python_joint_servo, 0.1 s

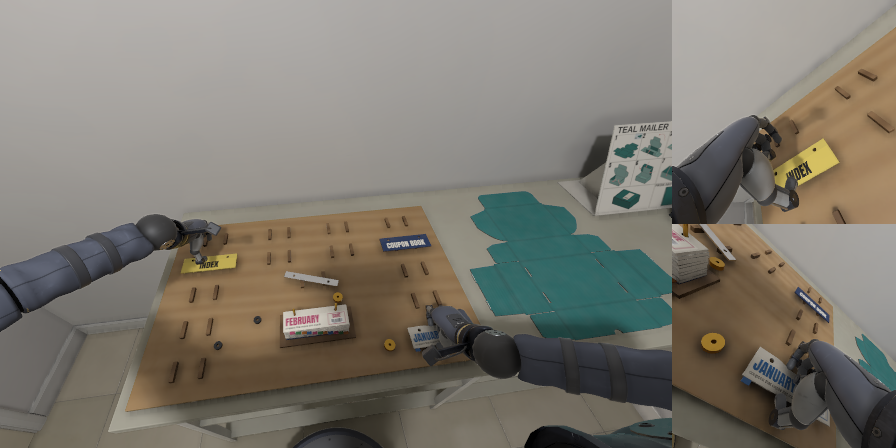R joints 12 71 -67 125 -4 -52 85, 346 -283 872, 0 0 -100, 100 0 0, 24, tips 16 19 106, 16 74 108, 6 43 69, -9 40 62, -21 39 56. L joints 66 48 -90 82 45 -43 54, 638 283 943, 0 0 -100, -100 0 0, 37, tips 15 -11 113, 15 -83 114, 6 -43 74, -10 -41 66, -22 -39 59. Torso joints 839. Base. Camera 129 -11 1550, 67 -9 -73, -13 -99 0
right.servo_j([0.215, 1.241, -1.174, 2.185, -0.066, -0.913, 1.486])
right.gripper.move(0.024)
right.move_thumb(0.016, 0.019, 0.106)
right.move_index(0.016, 0.074, 0.108)
right.move_middle(0.006, 0.043, 0.069)
right.move_ring(-0.009, 0.040, 0.062)
right.move_little(-0.021, 0.039, 0.056)
left.servo_j([1.160, 0.832, -1.572, 1.426, 0.794, -0.758, 0.937])
left.gripper.move(0.037)
left.move_thumb(0.015, -0.011, 0.113)
left.move_index(0.015, -0.083, 0.114)
left.move_middle(0.006, -0.043, 0.074)
left.move_ring(-0.010, -0.041, 0.066)
left.move_little(-0.022, -0.039, 0.059)
torso.move(0.839)
base.move(0.000, 0.000, 0.000)

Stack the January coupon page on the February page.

right.servo_j([0.219, 1.252, -1.170, 2.202, -0.054, -0.920, 1.482])
right.gripper.move(0.023)
right.move_thumb(0.016, 0.019, 0.107)
right.move_index(0.016, 0.073, 0.107)
right.move_middle(0.006, 0.043, 0.070)
left.servo_j([1.159, 0.833, -1.571, 1.427, 0.792, -0.759, 0.940])
left.move_index(0.015, -0.083, 0.115)
left.move_ring(-0.010, -0.040, 0.065)
left.move_little(-0.021, -0.039, 0.058)
